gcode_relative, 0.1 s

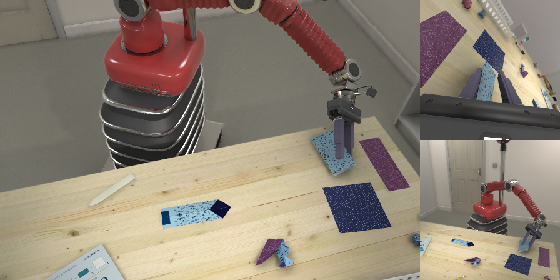R 316 771 39, 88 16 -44, 44 -63 64, 42. Camera 1117 576 969, -62 -18 -77, -28 96 0

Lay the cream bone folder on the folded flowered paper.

G91 G1 X-0.2 Y1.0 Z0.9 A0.5 B0.1 C0.0 S41.8
